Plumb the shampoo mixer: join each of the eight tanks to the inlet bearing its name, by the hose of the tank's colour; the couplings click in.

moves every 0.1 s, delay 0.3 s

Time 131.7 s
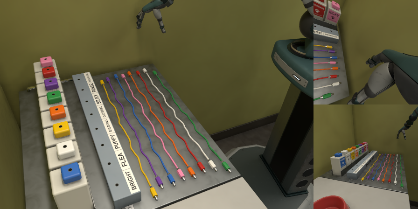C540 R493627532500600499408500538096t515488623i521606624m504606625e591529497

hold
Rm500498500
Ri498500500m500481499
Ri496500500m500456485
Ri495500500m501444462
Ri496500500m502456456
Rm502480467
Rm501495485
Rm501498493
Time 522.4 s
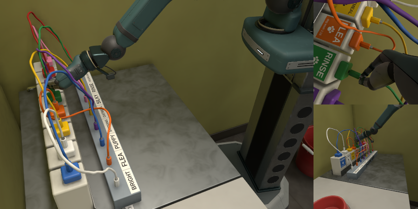C540 R415629427417546532463498407000t514540624i516553626m506545563e531544459

R501525500
R501526500
hold
R501519500
R501506500
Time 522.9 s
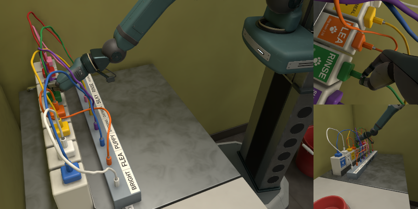C540 R415630427417545532463497407000t512540624i516553626m506545563e530547459

R501498501
R501498501
hold
hold
R501499500t506522491i505475488m500500501
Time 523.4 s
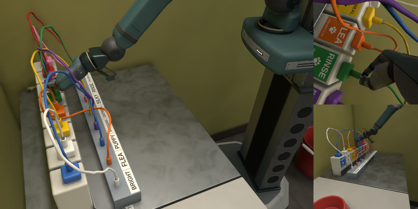C540 R415630427418547532463499407000t512541624i516553626m506545563e531545459

R501498500t504509496i502489495m500499504
R501497500t503493500i499507499m500498508
R502496500t503486501i499514500m500499506
R508495497500499500500t503484501i499516499m500500504
R515496496i499512500m500500502
R524500500500499500500t500496500i499504500m500500502
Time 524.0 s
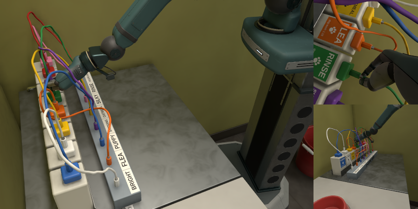C540 R415629427418547533463499407000t514538623i516555625m506543568e531544460

R530503508m500500502
R532510521500501500500m500500502
R532516532500503500500m500500502
R534520535500503500500i500499500m500500502
R539520531500503500500
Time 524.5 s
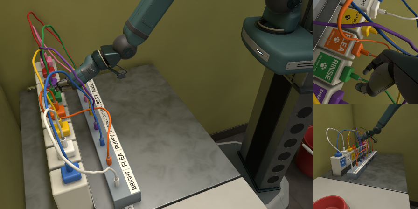C540 R426629428418547531464499407015t515526624i515569625m506543572e534537459

R543520526
R546520523500502499500
R547518521
R548514519499502498500
R550509517498502495500
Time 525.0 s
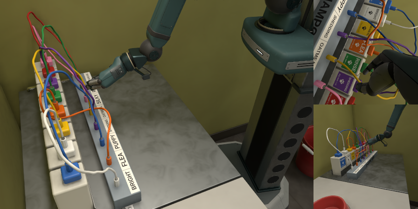C540 R446639443419547535460499408015t515526624i515568625m506543574e536532464

R550504515496503493500
R551498514495504491500
R550493512494505489500
R546490510494505488500
R541489508494505488500
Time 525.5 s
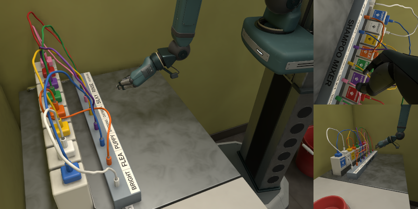C540 R472644452424554536456498410015t515526624i515568625m506543574e539527465

R532490506495505490500
R523493504496504492500
R512496502
R504499501
hold
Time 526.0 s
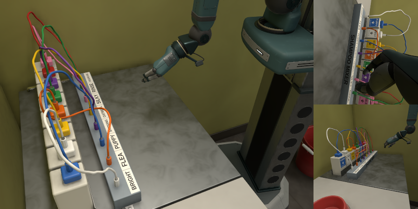C540 R493640456439571535449499414015t515526624i515568625m506543574e550514468

hold
hold
hold
hold
hold
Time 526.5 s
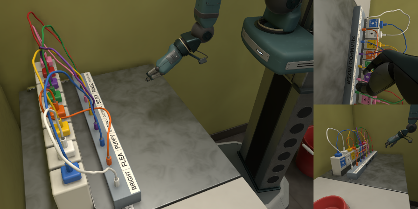C540 R495639457441573535448499414015t515526624i515568625m506543574e553512469

hold
hold
hold
hold
hold
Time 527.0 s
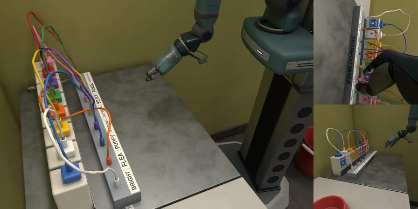C540 R495639457441573535448499414015t515526624i515568625m506543574e553512469

done
